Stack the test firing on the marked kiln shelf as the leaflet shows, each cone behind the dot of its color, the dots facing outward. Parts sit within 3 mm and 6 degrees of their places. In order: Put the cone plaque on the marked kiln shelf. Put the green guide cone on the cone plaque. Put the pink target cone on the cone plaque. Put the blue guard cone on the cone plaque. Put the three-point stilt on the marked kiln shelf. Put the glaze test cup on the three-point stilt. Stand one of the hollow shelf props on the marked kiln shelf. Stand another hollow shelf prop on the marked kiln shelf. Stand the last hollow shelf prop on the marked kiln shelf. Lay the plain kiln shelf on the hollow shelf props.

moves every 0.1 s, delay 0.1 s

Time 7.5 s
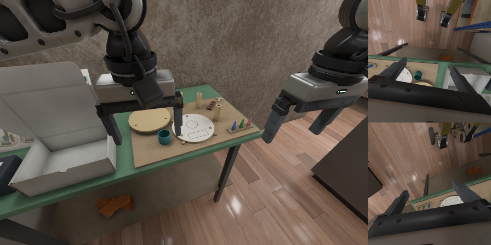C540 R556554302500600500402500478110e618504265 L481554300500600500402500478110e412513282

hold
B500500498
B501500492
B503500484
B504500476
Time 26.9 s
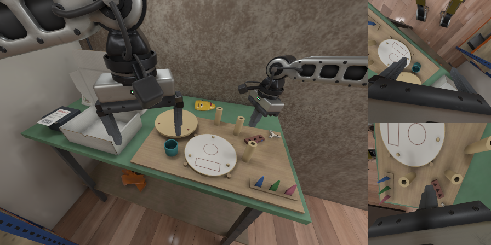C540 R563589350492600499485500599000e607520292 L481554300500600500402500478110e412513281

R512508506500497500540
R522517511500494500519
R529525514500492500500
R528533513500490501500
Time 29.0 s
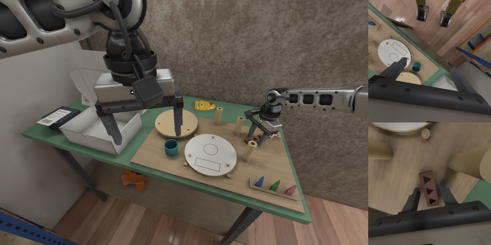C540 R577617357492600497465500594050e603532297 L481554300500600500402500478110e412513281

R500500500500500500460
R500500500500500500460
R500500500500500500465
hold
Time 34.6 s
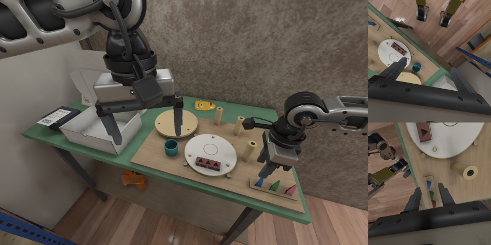C540 R563596307497600501529500596044e625533263 L481554300500600500402500478110e412513281

R523510490
R510512497499500498500
hold
hold
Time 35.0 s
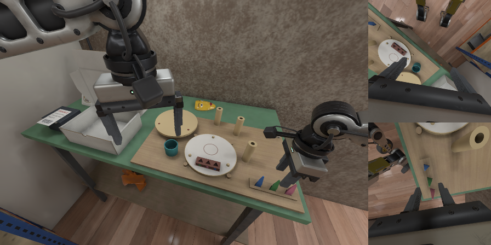C540 R572599303500600500529500596044e626536256 L481554300500600500402500478110e412513281

hold
hold
hold
R500505500500500500492
R500510500
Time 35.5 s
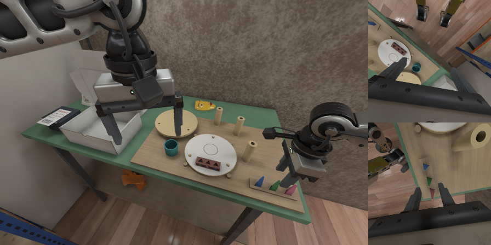C540 R572600303500600500529500596042e626536257 L481554300500600500402500478110e412513281

R500517500
R500522500500501500500
R500526500
R500525500
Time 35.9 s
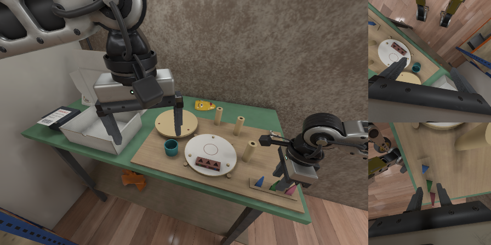C540 R572609303500600500530500596036e626535259 L481554300500600500402500478110e412513281

R500519500
R500512500
R500506500
R500502500
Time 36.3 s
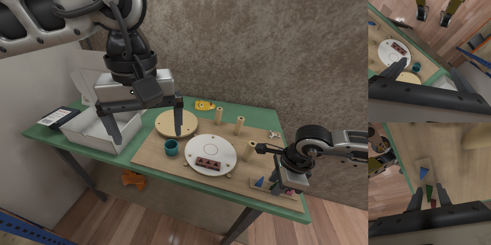C540 R572615303500600500530500596036e625535262 L481554300500600500402500478110e412513281

hold
hold
R500500500500500500464
hold
hold
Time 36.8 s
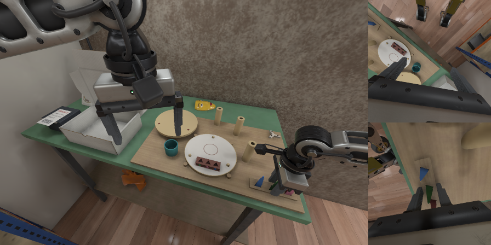C540 R572615303500600500530500596014e625535262 L481554300500600500402500478110e412513281

hold
R500496500
R500491500
R499482500
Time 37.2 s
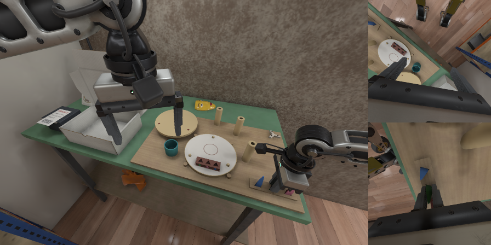C540 R572613303500600500530500595014e625535261 L481554300500600500402500478110e412513281

R498472501
R494463503
R488457505
R477459509
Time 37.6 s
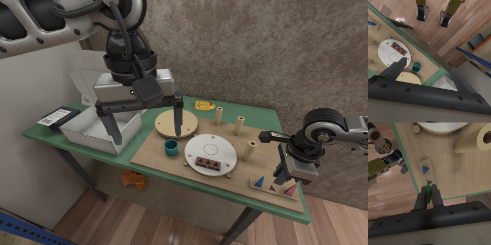C540 R569598304500600500530500596014e626535260 L481554300500600500402500478110e412513281

R466468514
R458480518
R453491520e473484554
R451498520e466487553
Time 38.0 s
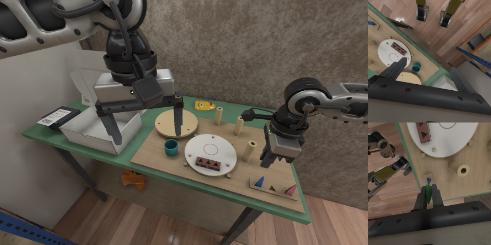C540 R552589311501600500530500596014e617527280 L481554300500600500402500478110e412513281

R450501520e462488549
R451500520e460489543
R451501521e456492539
R452506520
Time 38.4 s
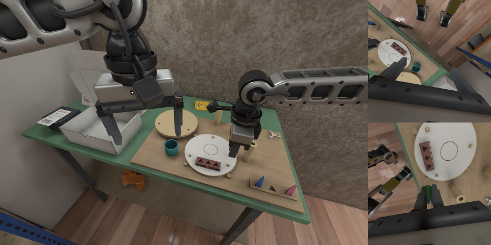C540 R531589320500600499530500596014e599522300 L481554300500600500402500478110e412513281

R455515519
R464525515
R477534510
R488534506
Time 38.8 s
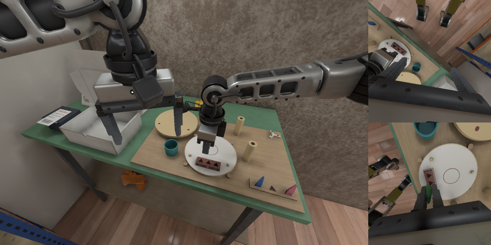C540 R515599325500600499530501596014e583526310 L481554300500600500402500478110e413513281

R496526503
R500515501501499500500
hold
R501501500
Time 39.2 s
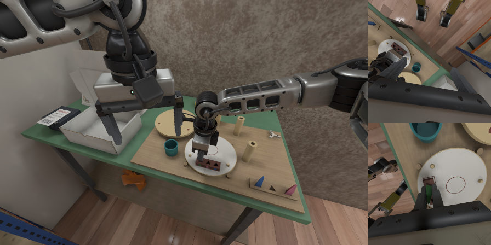C540 R514606326500600500529500596014e581529311 L481554300500600500402500478110e412513281

hold
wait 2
R500502500
R500505500
R500506500
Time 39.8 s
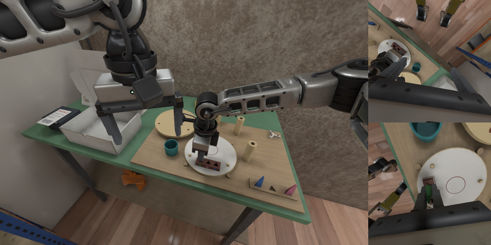C540 R514607326500600500529500596014e581530311 L481554300500600500402500478110e412513281

R500505500
R500505499
R500505499
R500505500
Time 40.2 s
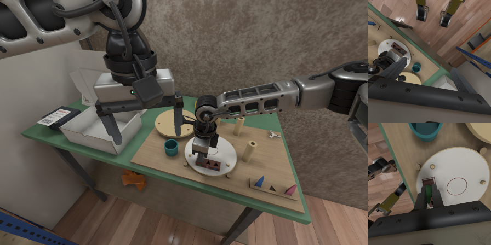C540 R514609326500600500529500596014e581531311 L481554300500600500402500478110e412513281

R499505501
hold
R500501500
hold
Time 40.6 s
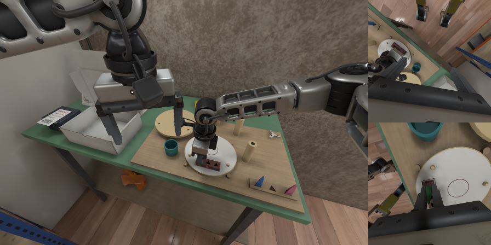C540 R514611326500600500529500596014e580532311 L481554300500600500402500478110e412513281

hold
R500500500500499500522
hold
hold
hold
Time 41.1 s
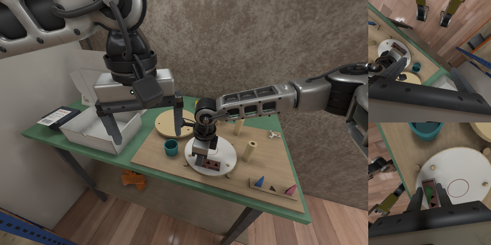C540 R514611326500600500528500596036e580532311 L481554300500600500402500478110e412513281

R500499500
R500492500
R501484499
R507474497e510484495
R516469494
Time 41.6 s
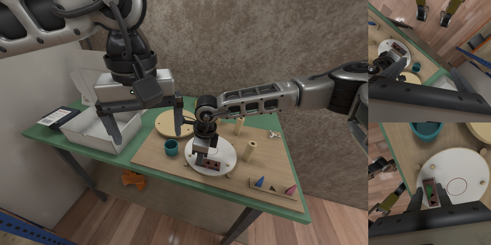C540 R514606326500600500528500596036e583528310 L481554300500600500402500478110e412513281

R531476488499501500500
R543487482
R550494480
R550496480
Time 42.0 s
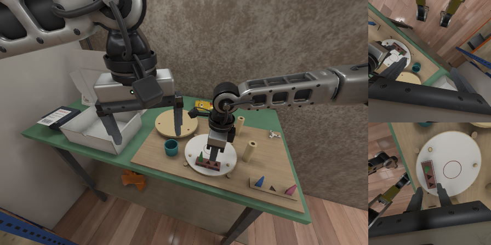C540 R529597320500600500529500596036e599526300 L481554300500600500402500478110e412513281

R550497480
R550498480
R550498480500500500500
R549498480
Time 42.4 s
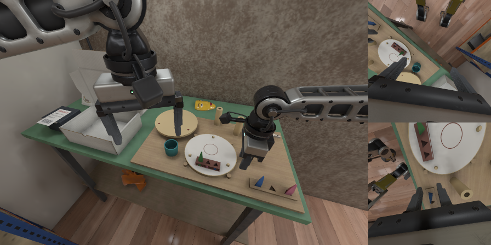C540 R551596312500600500529500596036e618529279 L481554300500600500402500478110e412513281

R550499480
R550500481
R548501481
R544504482e506517446
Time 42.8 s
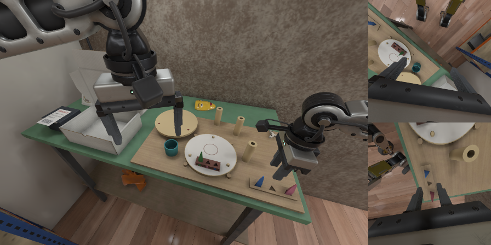C540 R572595304499600500529500596036e627536253 L481554300500600500402500478110e412513281

R529510488
R513513496
R504509499
R501503500
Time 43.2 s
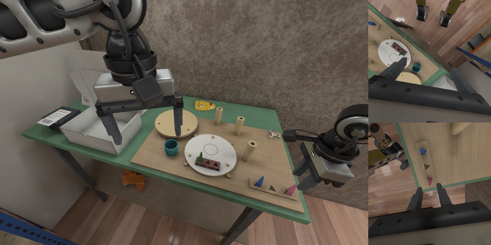C540 R582599300500600500529500596036e628539243 L481554300500600500402500478110e412513281

hold
hold
hold
R500504500
R500510500500501500500
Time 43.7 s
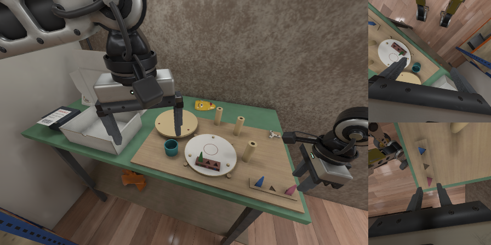C540 R583600300500600500529500596036e628539244 L481554300500600500402500478110e412513281

R500517501
R500522501500501500500
R500525500500501500500
R500525499
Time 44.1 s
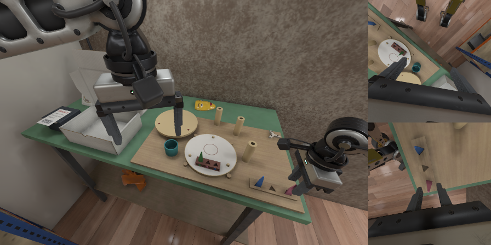C540 R583609300500600500530500595036e628537246 L481554300500600500402500478110e412513281

R500519500
R499512500
R500506500
R500502500
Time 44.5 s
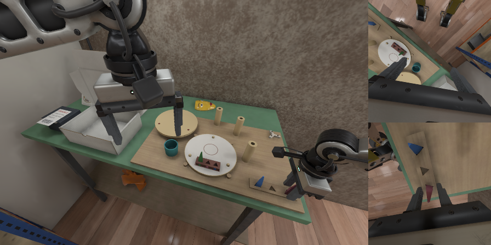C540 R582615300500600500530500595036e628537249 L481554300500600500402500478110e412513281

hold
hold
R500500500500500500465
hold
hold
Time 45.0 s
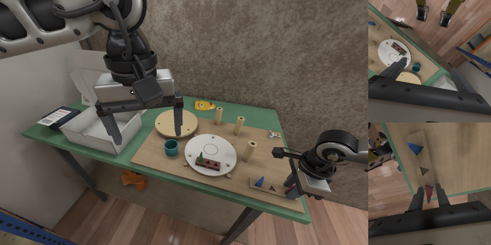C540 R582615300500600500530500595014e627537249 L481554300500600500402500478110e412513281

hold
R500496500
R500490500
R498480501
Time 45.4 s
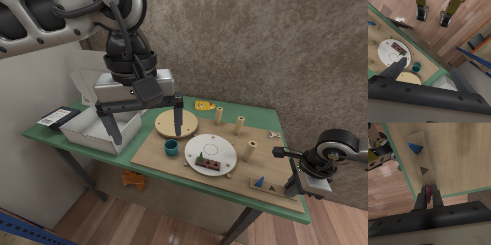C540 R582613300500600500530500595014e628537248 L481554300500600500402500478110e412513281

R496468502e500505494
R487462505
R474461511
R462470516
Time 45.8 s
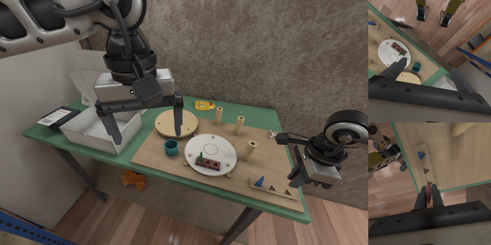C540 R576598302500600500531500595014e627537251 L481553300500600500402500478110e412513281

R453483520
R449494521500499500500
R447499521e471478564
R447500521e466480559
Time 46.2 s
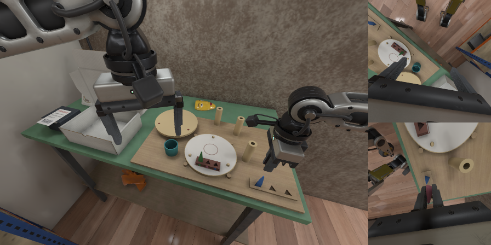C540 R555594311501600499530500596014e618528278 L481553300500600500402500478110e412513281

R447500522
R447502522
R447504522
R453511520
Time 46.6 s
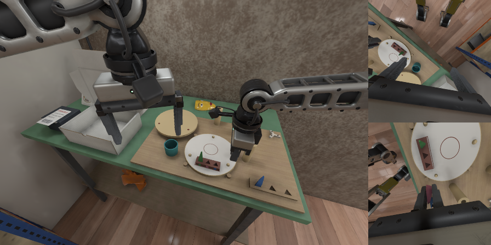C540 R533594320501600499530500595014e600523299 L481553300500600500402500478110e412513281

R462523516
R475528511501499501500
R489525505
R498516502
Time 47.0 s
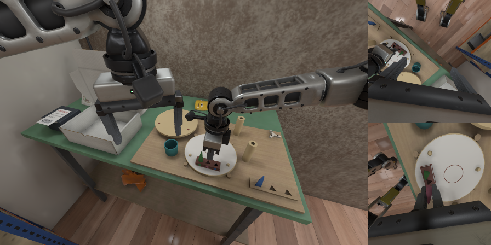C540 R521603324500600500529500596014e589526307 L481553300500600500402500478110e413513281

R501507500500500500500
hold
R501500500
hold
hold
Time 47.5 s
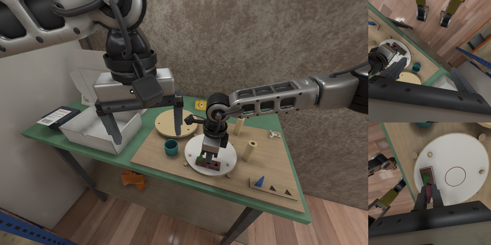C540 R521606324500600500529500596014e588528308 L481553300500600500402500478110e412513281

hold
R499502500
R499505500
R499506500
R500505500
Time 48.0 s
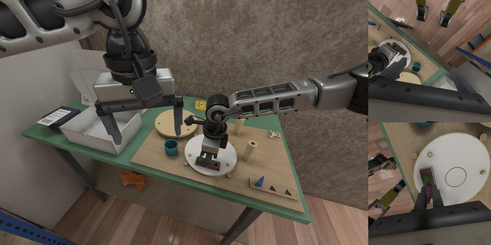C540 R521607324500600500529500596014e587529308 L481553300500600500402500478110e412513281

R500504500
R500505500
R500505501
R499505500
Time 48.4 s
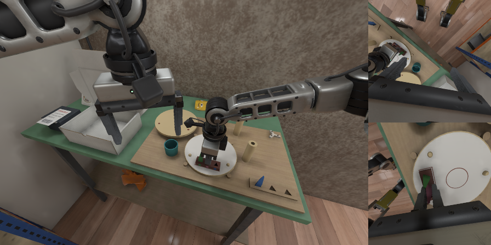C540 R521610324500600500529500596014e587530308 L481553300500600500402500478110e412513281

R499503500
hold
hold
hold
R500500500500500500523
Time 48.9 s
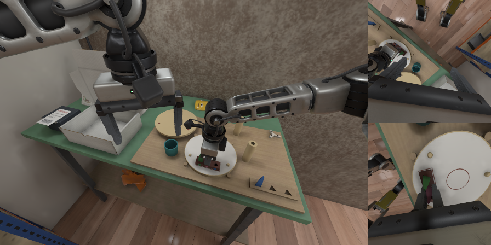C540 R520610324500600500529500596013e586531309 L481553300500600500402500478110e412513281

hold
hold
hold
R500497500e500495500
R500490500
